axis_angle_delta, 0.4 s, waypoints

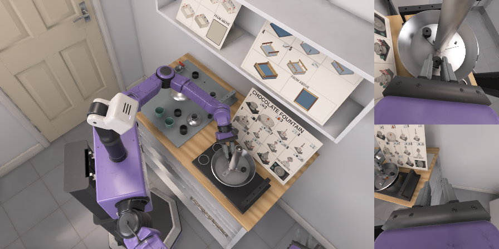R 660 -404 255, 55 64 -54, 76 -65 0, 31. L 533 32 123, 6 -71 -70, -100 -8 0, 23. Base. Camera 200 -490 1325, 12 52 -85, 98 -22 0

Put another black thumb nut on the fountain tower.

right position: 0.0 0.0 0.0
left position: 0.0 0.0 -0.4; gripper: 0.0
base: 0.0 0.0 0.0
